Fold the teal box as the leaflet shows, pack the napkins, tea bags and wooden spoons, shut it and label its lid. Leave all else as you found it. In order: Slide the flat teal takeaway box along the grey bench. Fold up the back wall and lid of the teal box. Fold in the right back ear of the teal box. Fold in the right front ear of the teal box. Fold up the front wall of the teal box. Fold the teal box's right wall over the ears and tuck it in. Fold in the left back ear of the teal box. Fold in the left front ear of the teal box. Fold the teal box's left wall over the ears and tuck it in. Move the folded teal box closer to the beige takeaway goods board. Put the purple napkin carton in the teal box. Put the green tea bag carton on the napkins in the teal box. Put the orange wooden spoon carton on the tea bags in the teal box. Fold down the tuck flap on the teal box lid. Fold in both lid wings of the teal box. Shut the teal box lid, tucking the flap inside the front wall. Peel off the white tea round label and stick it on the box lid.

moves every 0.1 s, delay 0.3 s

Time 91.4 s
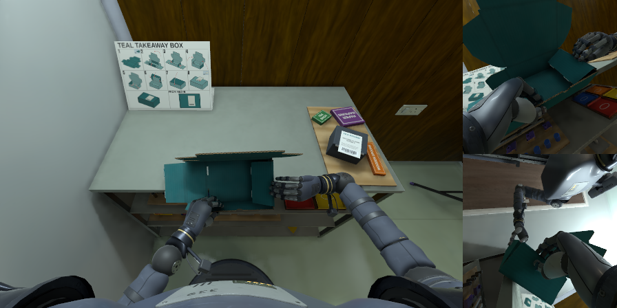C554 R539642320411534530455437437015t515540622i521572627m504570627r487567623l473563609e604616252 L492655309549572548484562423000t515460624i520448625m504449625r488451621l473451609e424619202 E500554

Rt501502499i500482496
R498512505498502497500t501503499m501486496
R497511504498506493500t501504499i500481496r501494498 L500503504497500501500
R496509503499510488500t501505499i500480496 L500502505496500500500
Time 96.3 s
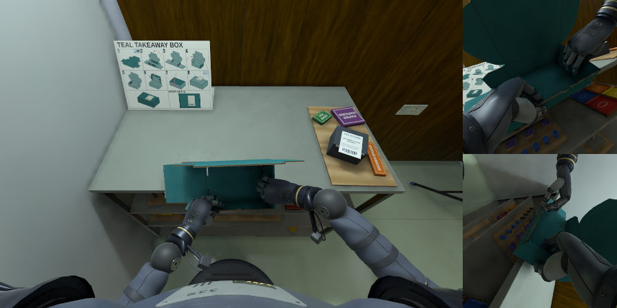C554 R536647323501574567400503497014t514536622i521565625m504565624r488565621l473564609e607615231 L492655309549575545485558420000t515460624i522448625m504449625r488451621l473451609e425619200 E500554

hold
R500499500500498503500
R501499500499496505500
R501500499499495505500
R501500499500495506500t504531485m501489495r500494498e517487507
R501499499500495506500
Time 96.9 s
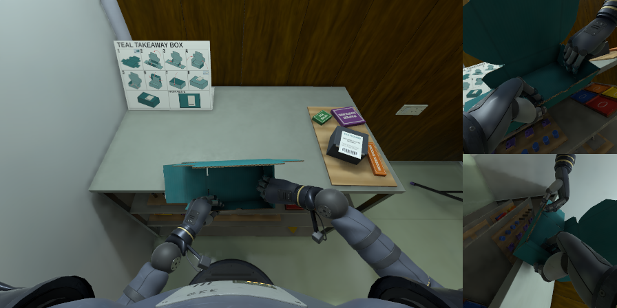C554 R536647322497574567400501495013t514536622i521565625m504565625r488565621l473564609e608614231 L492655309549575545485558420000t515460624i522448625m504449625r488451621l473451609e425619200 E500554

R501499499499496505500m500488495r500493498l500498500
R500499500
R499499500500499502500
hold
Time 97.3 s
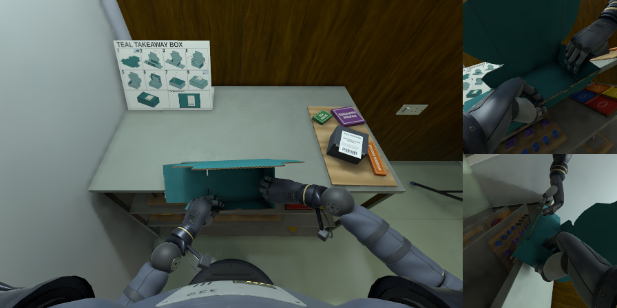C554 R536646322487574566401493488013t514537622i521565625m505565625r487565621l473565609e615608234 L492655309549575545485558420000t515460624i522448625m504448625r488451622l473451609e425619200 E500554

Li497521489r501505497
hold
hold
Rt503530486i499481493r501492497l501498499
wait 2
R500499501497500501500 L501499502496501501500
R500499503494500501500 L501497504492501501500
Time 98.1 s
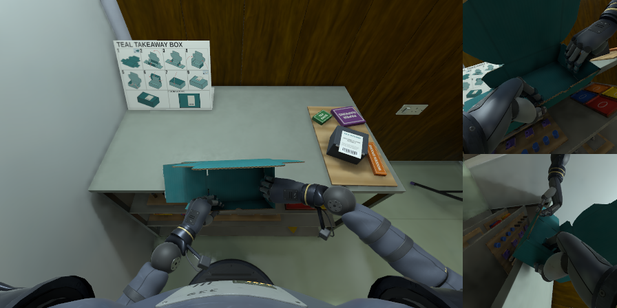C554 R536646322485574566401491487012t513537622i521564625m504565625r487565622l472565609e616607235 L492654309549575545485558420000t515460624i522448625m504448625r488451621l473451609e425619200 E500554

R500499504490500501500 L501495505489501501500
R501499505487501502500 L501493506486501501500
R501499506485501502500 L502492507485501502500
R500499507485501502500 L501493508484501502500e505509520
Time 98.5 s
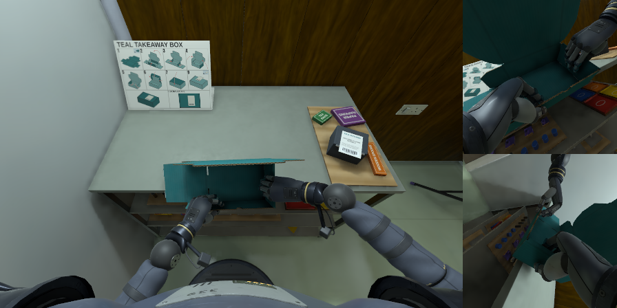C554 R537646323485577562401491488012t513537622i520564625m504564625r487565621l473564609e616608237 L492654309549577541484554417000t515460624i522448625m504448625r488451621l473451609e426620201 E500554

R500500507485501502500 L501493508484501501500e500510526
R500500507485501502500 L501493507484502501500e498510529
R501500507485501502500 L502494507484502501500e496510533
R501500508486500502500 L502494507484501502500e499509534
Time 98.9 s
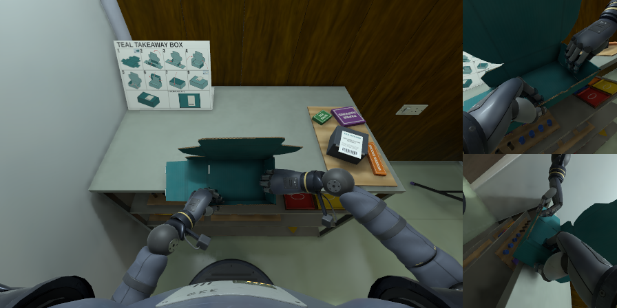C554 R537647325485588545401487491012t513537623i520564625m504564625r487564621l473564609e615608245 L492651311548584523482536408000t515460624i522448625m504448625r488451621l473451609e430623206 E500554

R501500511486499501500 L502494509484499501500e505509534
R501500514486498501500 L503495510484498500500e503508536
R500500517486497501500 L503495512485497500500e500506538
R500500518486497500500 L503496512486497500500e503504536
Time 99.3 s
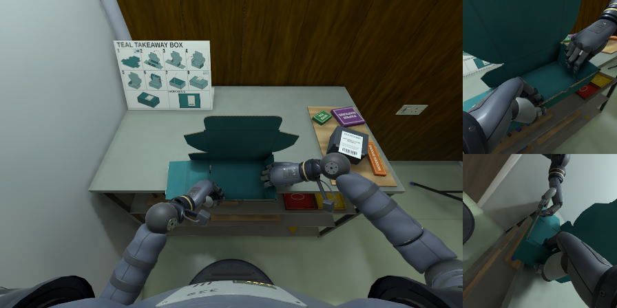C554 R538648327483596524401484496012t513537622i520564625m504564625r487564621l473564609e612609254 L492648313547588503480514403000t515460624i522448625m504448625r488451621l473451609e429627218 E500554

R500500515489497500500 L503497510488498500500e503502529
R500499510493498500500t503529486m501488494l500499500 L503498506491498500500e500500522
R499499504497499498500 L502499502495499500500t503461477i497522489r501504498
R498499501500500495500
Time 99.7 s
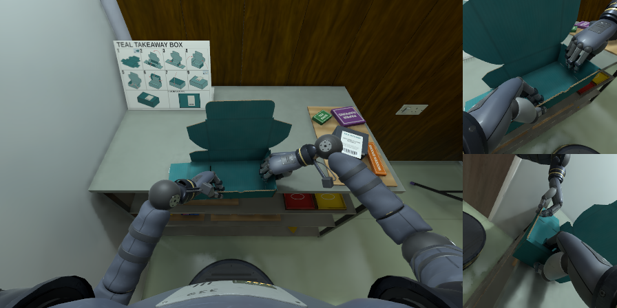C554 R538648332483599502402483495012t513537622i520564625m504564625r487564621l473564609e606609267 L493645317548587486485493401000t515460624i522448625m504448625r488451621l473451609e430629233 E500554

R498500499501500493500
R498501499501500492500
R498501500501500491500
R498501500501500491500
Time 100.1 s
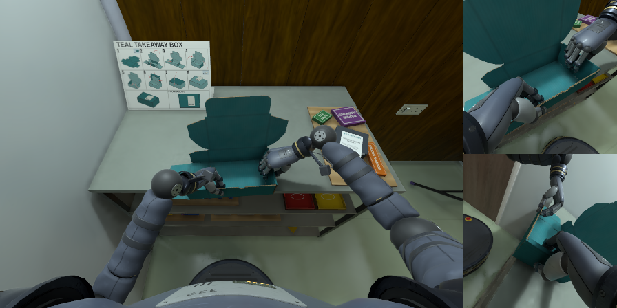C554 R538648335488599495401487494012t513537623i520563625m504564624r487564621l473564609e604608273 L494644319549585480487485402000t515460624i522447625m504448625r488451621l473451609e430629239 E500554

R498501500501500491500
R498502500501500491500t503531485i500484494m501491496r501495499l500499500
R498502500501500491500
R499502500500500493500
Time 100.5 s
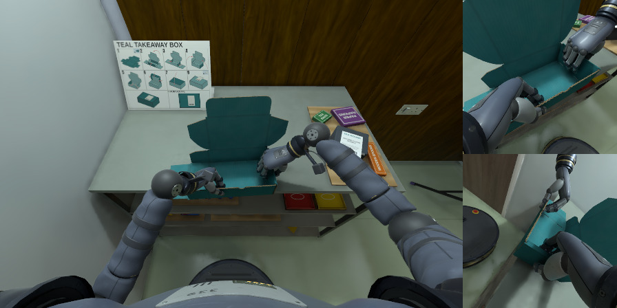C554 R538648335501600496400500493012t513536623i520563624m504563624r488563621l473563609e603606276 L494644319549585481487485402000t515460624i522447625m504448625r488451621l473451609e430629239 E500554

R500502499500500496500
Rt502533484
hold
hold
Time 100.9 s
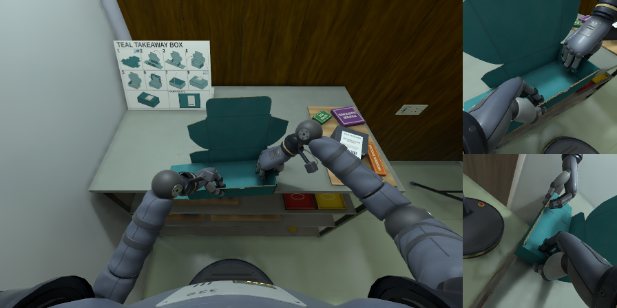C554 R537648335513599497401512493012t514535623i521562624m505562623r488561620l473562609e602605279 L494644319549585481487485402000t515460624i522447625m504448625r488450621l473451609e430629239 E500554

R501502500499500502500
R501501500499500505500
R502501499499501508500
R502500499499501509500
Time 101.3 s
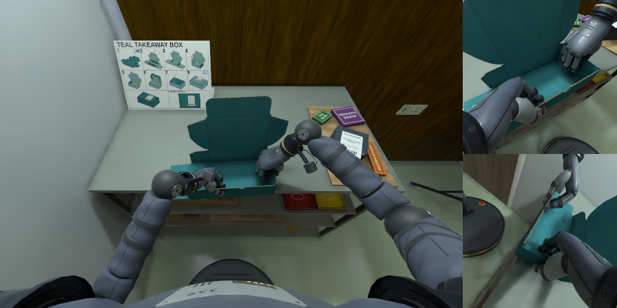C554 R537648335513599497401513493012t513535623i521561624m505562623r488561620l473562609e602605279 L494644319549585481487485402000t515460624i522447625m504448625r488450621l473451609e430629239 E500554

R502500500499500509500
R502500500499500510500
R501499500500501509500
R501499500500501507500 Li497523488m500507497r500503498
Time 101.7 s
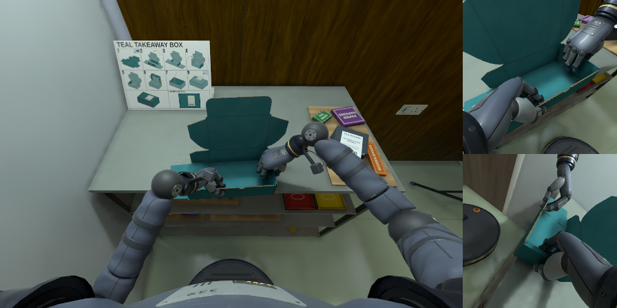C554 R538648335501600496400501494011t513536623i521562624m505563623r488562621l473562609e603606276 L494644319549585481487485402000t515460624i522447625m504448625r488451621l473451609e430629239 E500554

R500499500500500505500t503531484r500494498
R500499500500500502500
hold
hold
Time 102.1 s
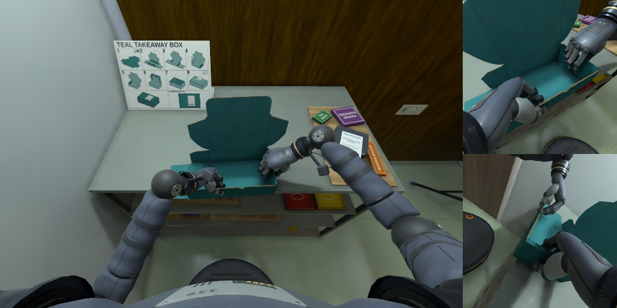C554 R538648335489599495401489494011t513537623i521563625m505563624r488563621l473563609e604607273 L494644319549585481487485402000t515460624i522448625m504448625r488450621l473451609e430629239 E500554

R498499500500500499500t502529485i499483493r501493497
R497500500500500497500 Lt502469485i498518492m500505498r501503499
R497501500500500495500 Lt500489496i499506497m500502499r500501500
R497501500501500494500 Lt500501500i500499500m500499500r500499500l500499500
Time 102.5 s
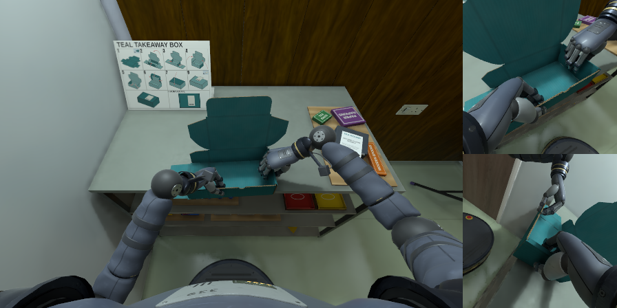C554 R538648335489599495401489494011t513537623i521563625m505563624r488563621l473563609e604607273 L494644319549585481487485402000t515460624i521448625m504448625r488450621l473451609e430629239 E500554

R497501500501500494500 Lt500502500i500498500m500498500r500498500l500498500
R498502500500500495500 L500499500t500502499i501496500m500496500r500496500l500496500
R499501500 L500490500t501503500i500496500m500495500r500495500l499495500
R499501500500500499500i500485494r500495498 L499480500t500499500i499500500m501504500r500501500l499498501
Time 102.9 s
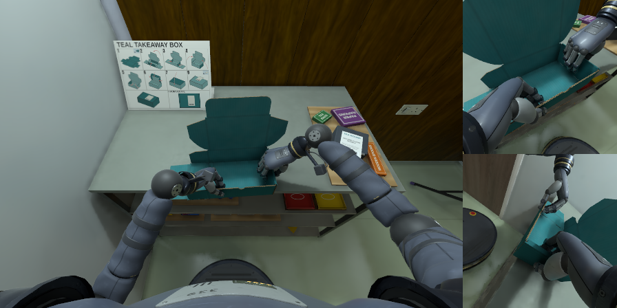C554 R537649335498600496400497494010t513537623i520562624m505563623r488562621l473563609e603606275 L494644319549585480486485402002t515463625i521446625m503447625r488449621l473451609e430629239 E500554

R500501500 L496473502501501500500t501485495i499508497m501505498
L491471504503503500500t503470487i499517493m501509496
L479478508507507499500t500502501i500503501m499500500
L468488513510511499500m500497502
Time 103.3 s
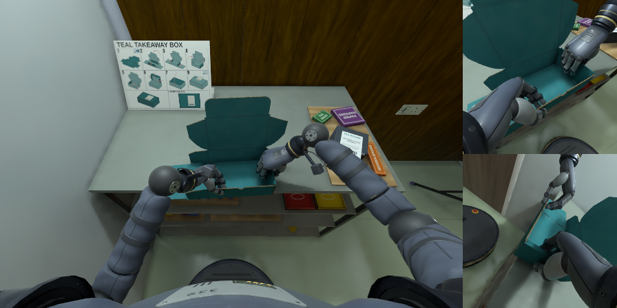C554 R537649335500600496400500494010t513537622i521562624m505563623r488562620l473562609e603606276 L494638319549585480486485402004t515464624i521444625m504446625r488447621l472447609e430629241 E500554

L462493515512513499500t500504502i500502500m500498501
L461494515513513498500t502482493i499509495m501505498
L462495515513513498500t504467483i499516491m501510495
L462495517513513498500t506463478i498519489m501511494e473487498
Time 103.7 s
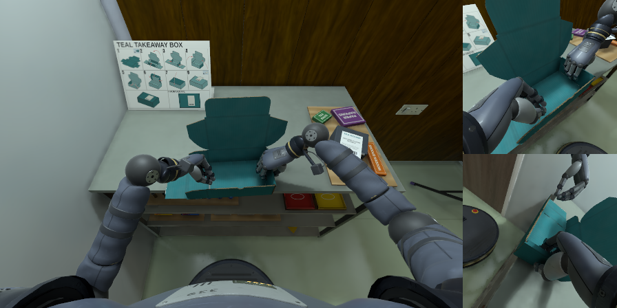C554 R537649335500600496400500494010t513537622i521562624m505563623r488562620l473562609e603606276 L483630323547587485474497404000t515461624i521448626m504447625r488449621l472447610e422627245 E500554

L463497522512514497500t506469483i499519491m500509496
L465500529509515496500t504479488i500514493m499506497
L470505538504516494500t502488493i499509496m498504498
L476509545501516493500t501497497i499505498m499501499
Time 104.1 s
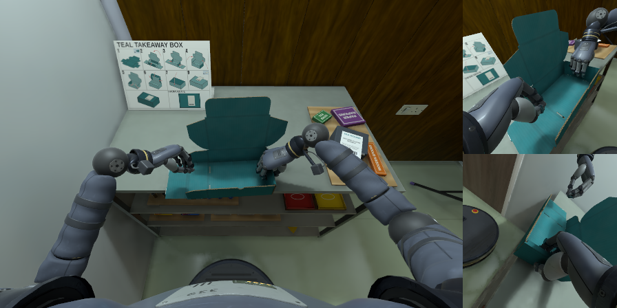C554 R537649335500600496400500494010t513537622i521562624m505563623r488562620l473562609e603606276 L466628331547588492455517412000t514453622i521448625m506449624r488449621l472447610e407621244 E500554

L481510546499515493500t500505501i499500500m500499501
L484510543498514494500t500505501
L489510538498513494500
L496510531497512494500
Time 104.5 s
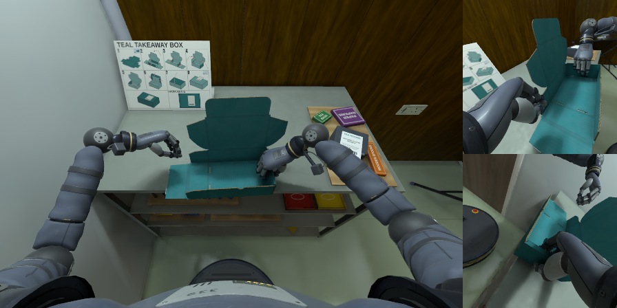C554 R537649335500600496400500494010t513537622i521562624m505563623r488562620l473562609e603606276 L454630348553584485438526426000t514455621i523448625m503450624r488449621l472447610e403615259 E500554

L502510527497511495500t502487495i499508497m500504498
L517509518497511495500t500506502i500498501m500501500
Rt502526488i499486495m500492497 L536508507497511495500t500505502i500500501
Rt501513496i500494498m500497499r500498499 L545508500497509496500t500504502
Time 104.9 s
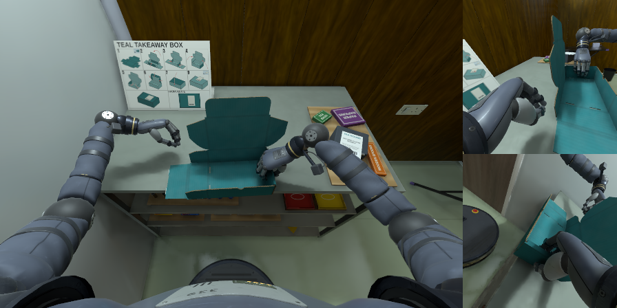C554 R537649335500600496400500494010t513537622i521562624m505563623r488562620l473562609e603606276 L451634363557577471427531439000t514458622i522448625m504449625r488449621l472447610e410606284 E500554

R499500500501500500500t500499500i500501500m500501500r500501500 L545506498497507497500
R498499500502500500500t500499500i500502500m500502500r500502500l500502500 L542503499498504498500t501499501i500501500
R498499500502500500500t500499499i500502500m500502500r500502500l500503500 L541501500t501498501i500501500
R498499500502500500500 L539500499500500500500t501497500
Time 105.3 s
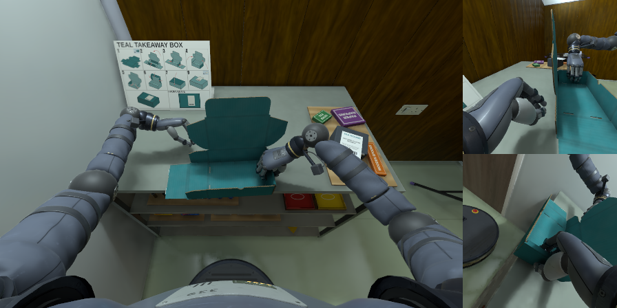C554 R537649335500600496400500494012t513536623i521563624m505563624r488563620l473562609e603606276 L466637365557571459421534449000t514461623i522448626m504449625r488449621l472447610e422599298 E500554

R498498500502500500500 L537499499t501495498i499504498m500502499
Ri500499500 L527498497t503479491i498513494m501506497
Rt500503499 L514497493t505468483i498519491m501509495
R499500500t502499501i500502500m499502501r500498501 L505498491t503478489i499513494m501506497
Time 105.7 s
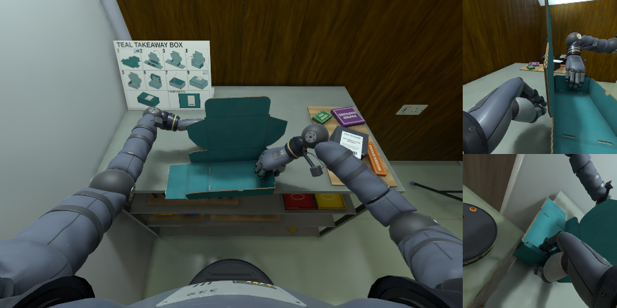C554 R536648335500600499400500494019t513532623i521566624m505566624r488565620l473565609e603606275 L484637365557570456420534451000t515460624i522448626m504450625r488449621l472447610e432601300 E500554

Rt502502500i500499500m499501501 L501498492t502489495i500509497m500503499
Rt502507499i500497500m499500501 L500499494t501499499i500504499m500501500
Rt502509498m500499500 L500499495t500503500i500501499m500499500
L500499496i500501500
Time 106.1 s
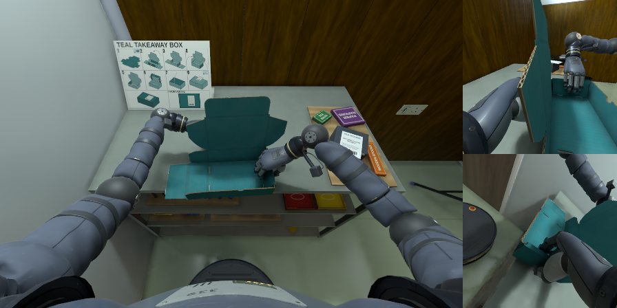C554 R536648335500600500400500494021t514530623i521567625m504567624r488565621l473565609e603607275 L490636362557570457420534451000t514454622i522449626m504451625r488449621l472447610e434605297 E500554

Rt501504500m500499500l500499500
Rt500501500i500499500
Rt500499500i500501500 Li500502499m500501500
hold
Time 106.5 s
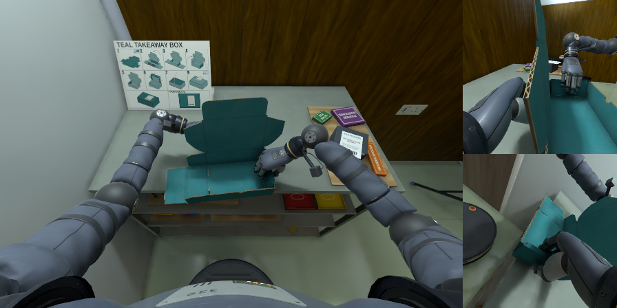C554 R536648335500600500400500493017t515534623i521565625m504567625r488565622l473565609e603607275 L490636360557570457420534451000t514459623i522449626m504450625r488449621l472447610e433607294 E500554

Rl499499500
Rt501501500r500499500 Lt501498500
R500500499
Rt501501500 Li500499500
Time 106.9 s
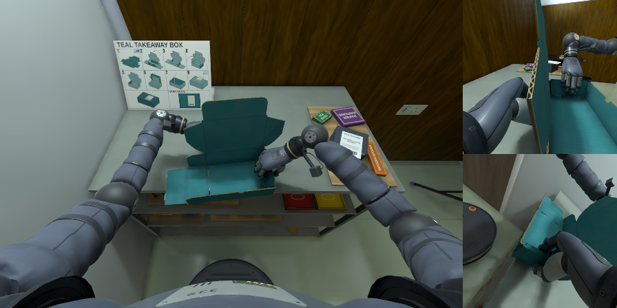C554 R536648335500600500400500493019t514531624i521566625m504566625r488565622l473564609e603607275 L490636360557570457420534451000t514460623i522452625m504451625r488449621l472447610e433607294 E500554

Rt501501500
R501500500
hold
Rt501503499i500499500
Rt501508498i500496499m500498499r500498499 L500500499
R501500500t502514496i500493498m500497499r500497499
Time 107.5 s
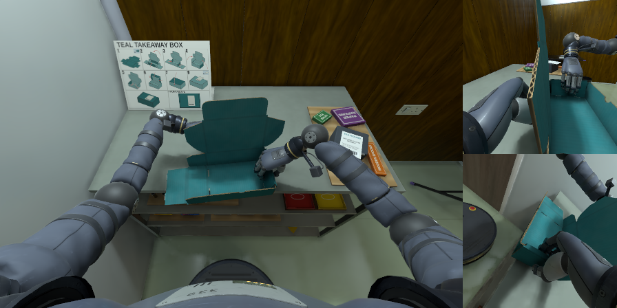C554 R536648335500600500400500493020t515531624i521566625m504566625r488565622l472564609e604607275 L490636360557570457420534451000t514460623i522452625m504451625r488449621l472447610e433607294 E500554

Rt502515496i500493498m500496499 L500500498i500498500
R501499500t501511497r500497499
Rt501506498m500497499r500496499l500499500 L500500498t501498499
Rt500502500i500498500m500498500r500498499l501498500
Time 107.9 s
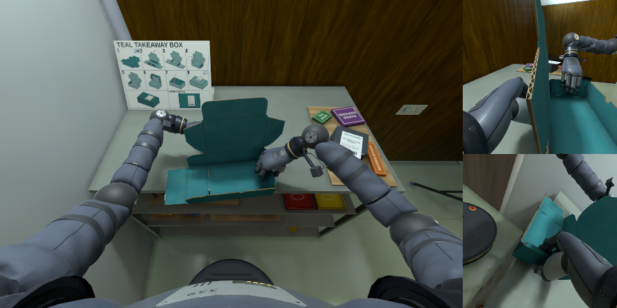C554 R536648335500600500400500493013t515536623i521563624m504565624r488565622l472564609e604606275 L490636360557570457420534451000t514460623i522452625m504451625r488449621l472447610e433607294 E500554

Rt500500501i500500501m500500501r500499500
Rt500498501i500501501m500501501l501500500
Rt500498500i500501500r500500501
Rr500499500l499501500
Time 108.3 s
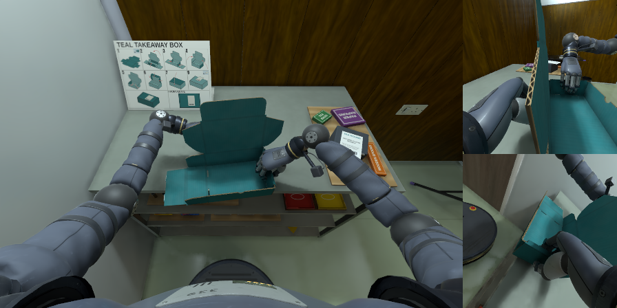C554 R537648335500600500400500493010t515537623i521562624m504563624r488563621l472563609e604606275 L490636359557570457420534451000t514460623i521452625m504451625r488449621l472447610e433608293 E500554

Rt500499500i500501500l499501500 L501500499
Rt500501500i500499500r500498499
hold
Rt501504499 Lt500498499
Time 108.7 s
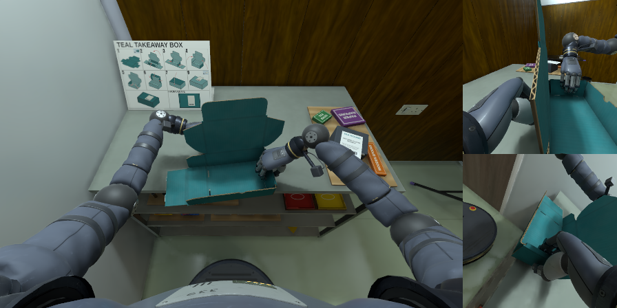C554 R536648335500600500400500493016t515533624i521563625m504564625r487564622l473564609e604606275 L490636359557570457420534451000t514460623i521452625m504451625r488449621l472447610e433608293 E500554

Rt502516495i499494498m500496498r500498499l500499500
R501500500t504529488i499486495m501492497r500496499
Rt505538480i499480492m501489495r501494498l501498500
Rt504529484m501490496r501493498l501497500
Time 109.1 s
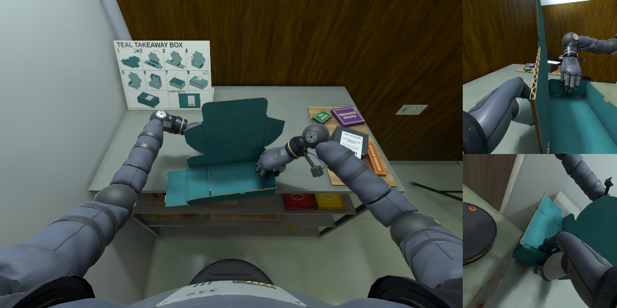C554 R536648335500600500400500493016t515533624i521563625m504564625r487564622l472564609e604606275 L490636359557570457420534451000t513461623i521452625m504451625r488449621l472447610e433608293 E500554

Rt504529484i499482492m500490496
R501500500i499482492
Rr500493498l500497499
hold
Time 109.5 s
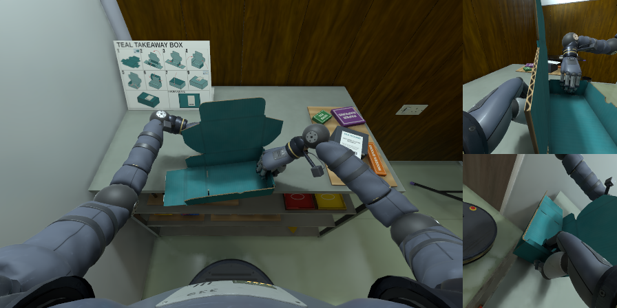C554 R537648335500600500400500493003t515541622i520559624m505561624r488562621l473563609e604606275 L490636359557570457420534451000t513461623i521452625m504451625r488449621l472447610e433608293 E500554

hold
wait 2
L491502502500498500500
L482503505500496500500
L474503504500496500500
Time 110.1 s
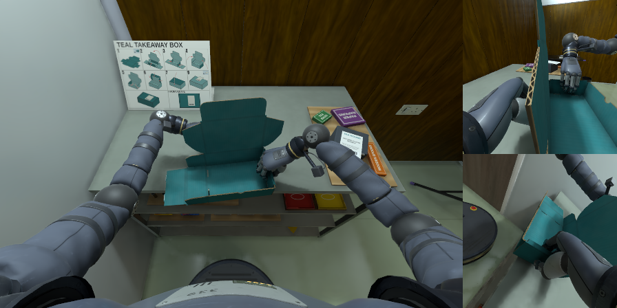C554 R537648335500600500400500493003t515541622i520559624m504560624r487561621l472562609e604606275 L490636359557570457420534451000t513461623i521452625m504451625r488449621l472447610e433608293 E500554

L468502502500497500500
L460502500500498500500
Rt503529484r501494498 L453501499500498500500t501498500
L450498499501497502500
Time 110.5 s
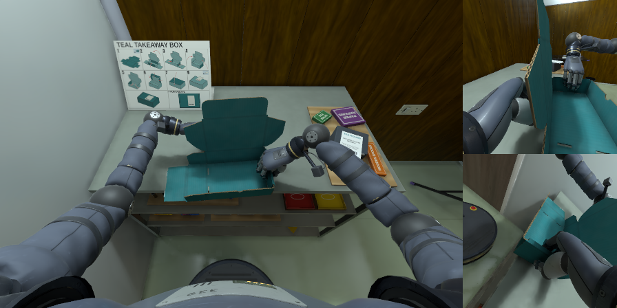C554 R537648335500600500400500493003t515541622i520559624m504560624r487560621l472561609e604606275 L483637361559570459422534447000t513461623i521452625m504451625r488449621l472447610e429608292 E500554

L449495498502494504500
L452493495503490506500
L459491489504488507500e467509466
L480490479504487508500
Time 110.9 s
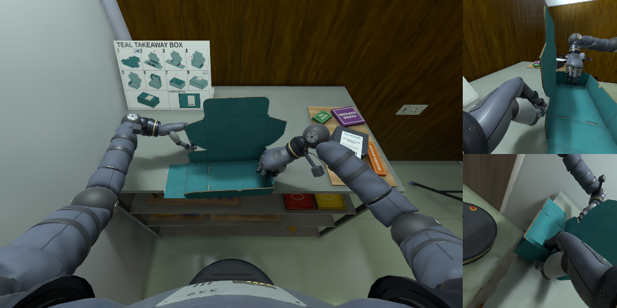C554 R537648335500600500400500493003t515541622i520559624m504560624r487560621l472560608e604606275 L464637361559571462424534444000t513461623i521452625m504451625r488449621l472447610e420606290 E500554

Rt502528485i500481492m501493497 L501489470503487508500
L515488463503486507500
L524487459503486508500
L522489466502489506500e485503458
